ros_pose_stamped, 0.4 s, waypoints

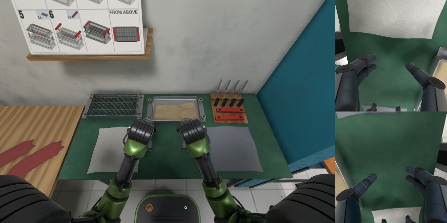R 410 -90 882, -2 0 -100, -100 0 2, 63, tips 0 -41 146, 12 39 146, -12 40 147. L 411 86 884, -1 1 -100, 100 0 -1, 63, tips 0 40 146, 12 -40 147, -12 -40 146. Base. Head 0 55. Camera 104 -7 1573, 57 0 -82, 0 -100 0
right_pose: {position: {x: 0.4101, y: -0.0900, z: 0.8819}, orientation: {x: 0.707, y: -0.707, z: -0.009, w: 0.007}}
right_gripper: {position: 0.0631}
right_thumb: {thumb_x: 0.0000, thumb_y: -0.0407, thumb_z: 0.1456}
right_index: {index_x: 0.0115, index_y: 0.0393, index_z: 0.1464}
right_middle: {middle_x: -0.0115, middle_y: 0.0398, middle_z: 0.1470}
left_pose: {position: {x: 0.4106, y: 0.0864, z: 0.8839}, orientation: {x: -0.706, y: -0.708, z: 0.003, w: 0.007}}
left_gripper: {position: 0.0627}
left_thumb: {thumb_x: 0.0000, thumb_y: 0.0401, thumb_z: 0.1459}
left_index: {index_x: 0.0115, index_y: -0.0397, index_z: 0.1469}
left_middle: {middle_x: -0.0115, middle_y: -0.0396, middle_z: 0.1464}
base: {forward: 0.0000, left: 0.0000, turn_left: 0.000}
head: {pan: -0.002, tilt: 0.959}

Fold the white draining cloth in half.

right_pose: {position: {x: 0.4102, y: -0.0874, z: 0.8822}, orientation: {x: 0.707, y: -0.707, z: -0.008, w: 0.008}}
right_gripper: {position: 0.0635}
right_thumb: {thumb_x: 0.0000, thumb_y: -0.0409, thumb_z: 0.1456}
right_index: {index_x: 0.0115, index_y: 0.0397, index_z: 0.1465}
right_middle: {middle_x: -0.0115, middle_y: 0.0401, middle_z: 0.1470}
left_pose: {position: {x: 0.4104, y: 0.0894, z: 0.8834}, orientation: {x: -0.706, y: -0.708, z: 0.004, w: 0.005}}
left_gripper: {position: 0.0631}
left_thumb: {thumb_x: 0.0000, thumb_y: 0.0404, thumb_z: 0.1459}
left_index: {index_x: 0.0115, index_y: -0.0400, index_z: 0.1469}
left_middle: {middle_x: -0.0115, middle_y: -0.0399, middle_z: 0.1465}
base: {forward: 0.0000, left: 0.1050, turn_left: 0.002}
